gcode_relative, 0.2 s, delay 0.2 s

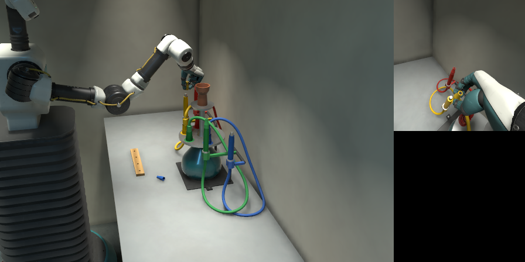R 643 -48 356, -16 27 -95, 86 51 0, 9, tips 14 34 124, 24 58 126, 6 58 125, -10 43 56, -22 42 51. Base. Camera 272 -1584 922, 23 87 -44, 97 -26 1

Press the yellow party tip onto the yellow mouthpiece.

G91 G1 X0.4 Y3.5 Z-10.1 A0.0 B0.0 C0.0 S0.0
